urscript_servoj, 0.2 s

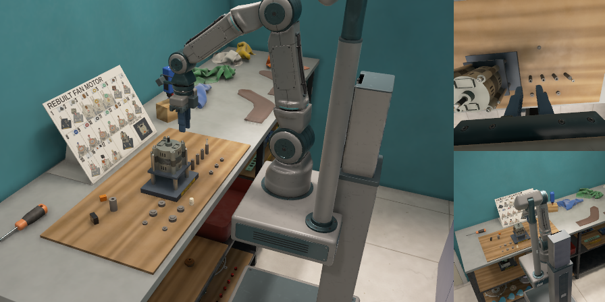R joints 8 5 5 123 0 53 -2, 427 -18 170, -1 1 -100, -2 -100 -1, 23. Torso joints 453. Base. Camera -165 1176 827, 30 -82 -49, -93 -36 2
servoj([0.1376, 0.0840, 0.0855, 2.1471, 0.0025, 0.9189, -0.0348])
rq_move(202)
set_torso([0.453])
set_base([0.000, 0.000, 0.0000])

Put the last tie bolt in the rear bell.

servoj([0.2106, 0.1142, 0.0304, 2.2017, 0.0008, 0.8344, -0.1615])
set_base([0.000, 0.000, -0.0003])
